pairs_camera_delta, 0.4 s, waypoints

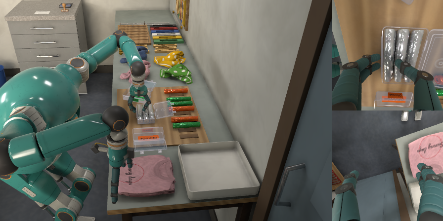R -141 218 958, -2 83 55, 14 -54 83, 126, tips 0 -75 146, 12 74 147, -12 74 147. L -141 -9 1599, -3 82 57, 99 -4 10, 32, tips 0 25 145, 12 -24 146, -12 -24 146. Base. Camera 933, 2 -83 -55

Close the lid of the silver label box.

R: position x=+0 y=+0 z=+0 | L: position x=+43 y=-30 z=-14 rotation rx=-2.2 ry=-1.5 rz=+2.2 grip=+2 thumb thumb_x=+0 thumb_y=+0 thumb_z=+0 index index_x=+0 index_y=+0 index_z=+0 middle middle_x=+0 middle_y=-1 middle_z=+0 | base forward=+0 left=+0 turn_left=+0.0
